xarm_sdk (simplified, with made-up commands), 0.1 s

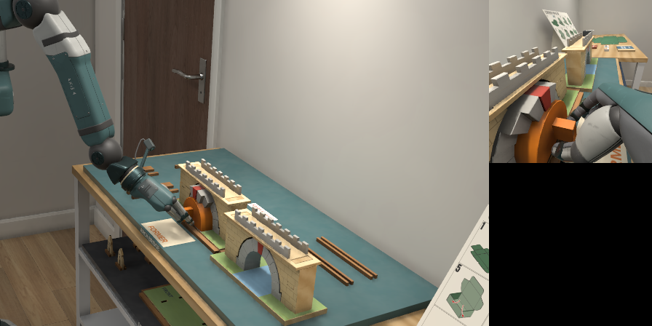R 461 558 49, -10 70 -71, 99 14 0, 17, tips 15 24 124, 15 68 125, 6 44 67. Base. Camera 1858 129 732, -87 35 -35, 35 93 7
arm.set_servo_cartesian([461.3, 558.3, 49.1, 179.8, -44.7, 98.4])
arm.set_gripper_position(153)
arm.move_thumb(14.8, 23.6, 124.4)
arm.move_index(15.3, 68.0, 125.1)
arm.move_middle(6.4, 43.8, 66.9)
base.move(0.0, 0.0, 0.0)

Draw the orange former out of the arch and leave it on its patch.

arm.set_servo_cartesian([461.4, 558.3, 49.2, 179.9, -44.8, 98.5])
arm.set_gripper_position(137)
arm.move_thumb(14.8, 25.7, 124.4)
arm.move_index(14.9, 68.4, 125.7)
arm.move_middle(6.3, 42.6, 72.1)
